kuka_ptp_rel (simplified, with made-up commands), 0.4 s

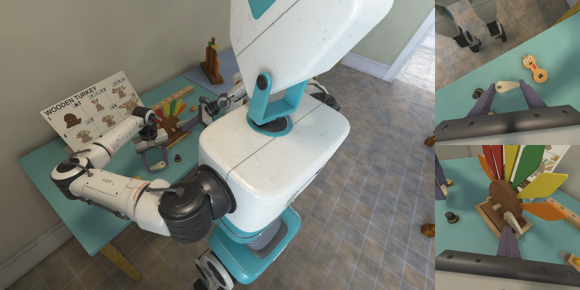R joints 92 37 -136 92 -67 -2 -23, 560 -106 33, 44 58 -68, 80 -60 1, 0. L joints 74 29 -90 91 -99 87 51, 439 124 46, -12 1 -99, 20 98 -1, 68. Torso joints 401. Base. Camera -101 334 820, 45 -48 -75, -66 -74 7

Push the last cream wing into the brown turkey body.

R: PTP_REL {A1 -0.27, A2 0.17, A3 0.39, A4 -0.11, A5 -0.15, A6 0.25, A7 -0.10}
L: PTP_REL {A1 4.25, A2 10.32, A3 6.63, A4 6.51, A5 13.74, A6 3.48, A7 6.52}
L: GRIP(57.6)
